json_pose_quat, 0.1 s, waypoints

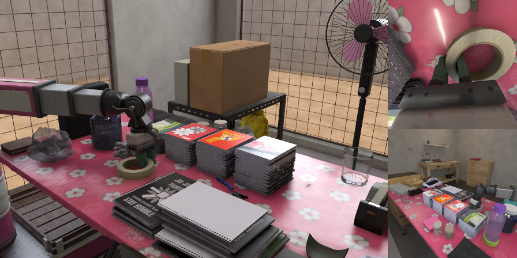R 267 -660 18, 0 -15 -99, -100 0 0, 22. Camera -403 -1467 512, 70 63 -35, 67 -74 0
{"arm": {"position": [0.267, -0.660, 0.018], "rotation": [0.054, 0.704, -0.706, 0.054], "gripper": 0.022}}

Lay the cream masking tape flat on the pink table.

{"arm": {"position": [0.268, -0.660, 0.013], "rotation": [0.058, 0.703, -0.706, 0.061], "gripper": 0.062}}
